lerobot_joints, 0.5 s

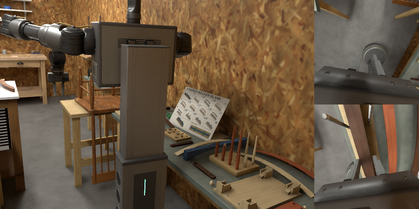R joints 76 12 -113 48 -59 4 -56, 639 -212 108, 7 1 -100, 12 -99 0, 37. L joints 101 45 -115 119 -71 -1 -16, 450 309 282, 0 0 -100, 4 -100 0, 30. Torso joints 895. Base. Camera -1153 388 667, 88 -39 -27, -39 -92 5
{"right_j1.pos": 76.1, "right_j2.pos": 11.6, "right_j3.pos": -112.9, "right_j4.pos": 47.6, "right_j5.pos": -58.6, "right_j6.pos": 4.2, "right_j7.pos": -56.1, "right_grip.pos": 34, "left_j1.pos": 101.2, "left_j2.pos": 45.3, "left_j3.pos": -115.2, "left_j4.pos": 118.5, "left_j5.pos": -71.1, "left_j6.pos": -0.9, "left_j7.pos": -16.4, "left_grip.pos": 28, "t1.pos": 895.5, "forward.pos": 0.0, "left.pos": 0.0, "turn_left.pos": 0.0}

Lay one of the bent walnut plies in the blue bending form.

{"right_j1.pos": 76.3, "right_j2.pos": 13.2, "right_j3.pos": -112.1, "right_j4.pos": 50.7, "right_j5.pos": -57.7, "right_j6.pos": 2.3, "right_j7.pos": -55.1, "right_grip.pos": 34, "left_j1.pos": 101.2, "left_j2.pos": 45.2, "left_j3.pos": -115.2, "left_j4.pos": 118.7, "left_j5.pos": -71.1, "left_j6.pos": -1.0, "left_j7.pos": -16.1, "left_grip.pos": 28, "t1.pos": 895.4, "forward.pos": 0.0, "left.pos": 0.0, "turn_left.pos": 0.0}
